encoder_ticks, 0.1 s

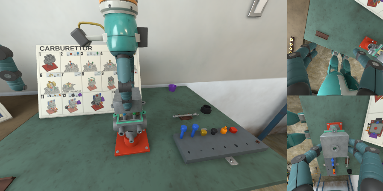R joints 93 35 -73 101 -90 90 -95, 405 -5 174, 0 0 -100, 100 -1 0, 59, tips 0 -39 145, 12 38 147, -12 38 147. L joints 85 79 -66 125 -81 87 -5, 370 239 221, 0 -1 -100, 35 -94 1, 95, tips 0 56 146, 12 -55 147, -12 -56 147. Torso joints 480. Base. Head -9 29. Camera 198 -14 282, 87 -13 -48, -15 -99 0
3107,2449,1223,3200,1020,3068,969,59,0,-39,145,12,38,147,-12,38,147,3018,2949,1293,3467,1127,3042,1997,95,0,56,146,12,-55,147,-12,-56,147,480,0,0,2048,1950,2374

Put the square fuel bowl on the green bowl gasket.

3102,2448,1219,3199,1014,3063,970,44,0,-21,142,12,23,145,-12,23,145,3018,2949,1293,3467,1127,3042,1997,95,0,56,146,12,-55,147,-12,-56,147,481,0,0,2048,1952,2373
